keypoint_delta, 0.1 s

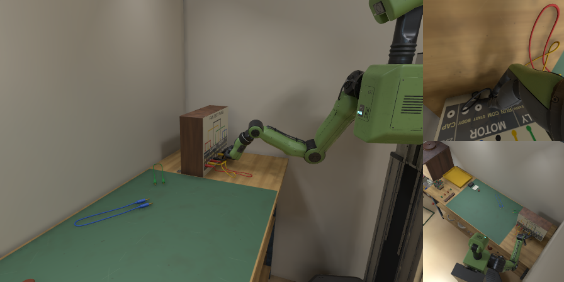R 79 424 1231, -59 27 76, -18 87 -45, 0, tips 13 37 126, 16 57 127, 6 45 64, -10 42 57. Base. Camera 478, 0 28 96, 100 -1 0

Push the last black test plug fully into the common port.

R499501501500500500500500500t505530488i506471487m500500500r500501499 B500500500
